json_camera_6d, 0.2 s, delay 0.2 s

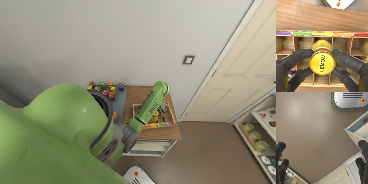R 507 460 394, 0 68 73, -74 -49 45, 126, tips 18 -74 147, 18 74 147, -18 74 147, -18 -74 147. L 131 154 734, 0 68 73, -100 6 -6, 31, tips 19 24 146, 18 -23 146, -18 -22 146, -18 24 146. Base. Head 42 47. Camera 1667, 0 -68 -73
{"right": {"position": [0.507, 0.460, 0.394], "rotation": [-0.669, 0.544, -0.507, -0.743, -0.490, 0.455], "gripper": 0.126, "thumb": [0.018, -0.074, 0.147], "index": [0.018, 0.074, 0.147], "middle": [-0.018, 0.074, 0.147], "ring": [-0.018, -0.074, 0.147]}, "left": {"position": [0.131, 0.154, 0.734], "rotation": [0.088, 0.731, -0.677, -0.996, 0.065, -0.060], "gripper": 0.031, "thumb": [0.019, 0.024, 0.146], "index": [0.018, -0.023, 0.146], "middle": [-0.018, -0.022, 0.146], "ring": [-0.018, 0.024, 0.146]}, "base": [0.000, 0.000, 0.000], "head": [0.733, 0.822]}

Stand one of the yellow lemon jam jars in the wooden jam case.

{"right": {"position": [0.507, 0.460, 0.394], "rotation": [-0.669, 0.545, -0.506, -0.743, -0.490, 0.455], "gripper": 0.126, "thumb": [0.018, -0.074, 0.147], "index": [0.018, 0.074, 0.147], "middle": [-0.018, 0.074, 0.147], "ring": [-0.018, -0.074, 0.147]}, "left": {"position": [0.130, 0.188, 0.771], "rotation": [0.088, 0.733, -0.674, -0.996, 0.068, -0.057], "gripper": 0.017, "thumb": [0.019, 0.007, 0.140], "index": [0.018, 0.001, 0.137], "middle": [-0.018, 0.000, 0.137], "ring": [-0.018, 0.001, 0.138]}, "base": [0.000, 0.000, 0.000], "head": [0.730, 0.821]}
